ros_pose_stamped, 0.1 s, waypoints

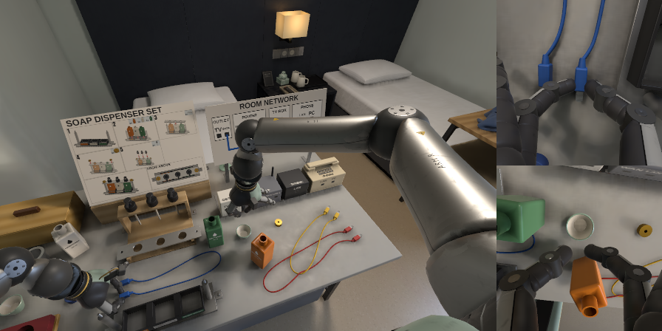R 564 -158 927, 13 2 -99, 20 -98 0, 12, tips 0 -17 143, 23 102 130, 0 13 145, -23 101 130. L 486 247 802, 9 -25 -96, -100 -6 -8, 7, tips 0 14 144, 23 -86 142, 0 -11 146, -23 -86 142. Base. Camera 135 -26 1541, 69 -24 -68, -33 -95 0
right_pose: {position: {x: 0.5643, y: -0.1582, z: 0.9270}, orientation: {x: -0.993, y: -0.100, z: -0.066, w: 0.006}}
right_gripper: {position: 0.0120}
right_thumb: {thumb_x: 0.0000, thumb_y: -0.0167, thumb_z: 0.1434}
right_index: {index_x: 0.0230, index_y: 0.1023, index_z: 0.1295}
right_middle: {middle_x: 0.0000, middle_y: 0.0130, middle_z: 0.1448}
right_ring: {ring_x: -0.0230, ring_y: 0.1010, ring_z: 0.1305}
left_pose: {position: {x: 0.4860, y: 0.2474, z: 0.8020}, orientation: {x: 0.718, y: -0.683, z: 0.122, w: 0.062}}
left_gripper: {position: 0.0075}
left_thumb: {thumb_x: 0.0000, thumb_y: 0.0144, thumb_z: 0.1440}
left_index: {index_x: 0.0230, index_y: -0.0858, index_z: 0.1420}
left_middle: {middle_x: 0.0000, middle_y: -0.0107, middle_z: 0.1459}
left_ring: {ring_x: -0.0230, ring_y: -0.0858, ring_z: 0.1420}
base: {forward: 0.0000, left: 0.0000, turn_left: 0.000}

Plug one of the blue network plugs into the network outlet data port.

right_pose: {position: {x: 0.5546, y: -0.1528, z: 0.9403}, orientation: {x: -0.992, y: -0.102, z: -0.070, w: 0.006}}
right_gripper: {position: 0.0218}
right_thumb: {thumb_x: 0.0000, thumb_y: -0.0212, thumb_z: 0.1447}
right_index: {index_x: 0.0230, index_y: 0.1028, index_z: 0.1293}
right_middle: {middle_x: 0.0000, middle_y: 0.0193, middle_z: 0.1465}
right_ring: {ring_x: -0.0230, ring_y: 0.1022, ring_z: 0.1293}
left_pose: {position: {x: 0.4885, y: 0.2139, z: 0.8479}, orientation: {x: 0.676, y: -0.711, z: 0.184, w: 0.055}}
left_gripper: {position: 0.0000}
left_thumb: {thumb_x: 0.0000, thumb_y: 0.0044, thumb_z: 0.1400}
left_index: {index_x: 0.0230, index_y: -0.0886, index_z: 0.1399}
left_middle: {middle_x: 0.0000, middle_y: 0.0043, middle_z: 0.1389}
left_ring: {ring_x: -0.0230, ring_y: -0.0886, ring_z: 0.1399}
base: {forward: -0.0007, left: 0.0005, turn_left: 0.000}
